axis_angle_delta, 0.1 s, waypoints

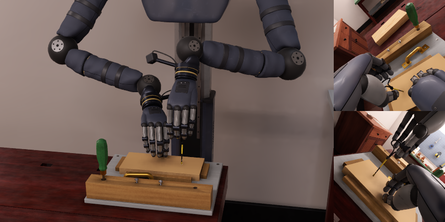R 432 -1 38, 36 14 -92, 87 32 39, 2, tips 15 39 124, 21 55 125, 4 55 125, -12 56 122, -27 58 110. L 467 42 123, -3 -3 -100, -100 0 3, 34, tips 15 -21 124, 22 -71 125, 4 -71 125, -13 -74 122, -28 -75 110. Base. Camera 1688 273 652, -91 -19 -36, -20 98 -1

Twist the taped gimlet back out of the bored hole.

right position: -0.2 -0.2 -0.8; rotation: -0.70 0.71 0.07 1.0; gripper: 2.3; thumb: 0.1 -2.0 0.3; index: 0.0 0.0 0.0; middle: 0.0 -0.1 0.0; ring: 0.0 0.0 0.0; little: 0.0 0.1 0.0
left position: 0.1 -0.1 1.0; rotation: -0.03 -0.04 -1.00 6.7; gripper: 4.1; thumb: 0.0 0.3 0.0; index: 0.0 -0.4 0.0; middle: 0.0 -0.4 0.0; ring: 0.1 -0.2 -0.1; little: 0.1 -0.2 -0.1
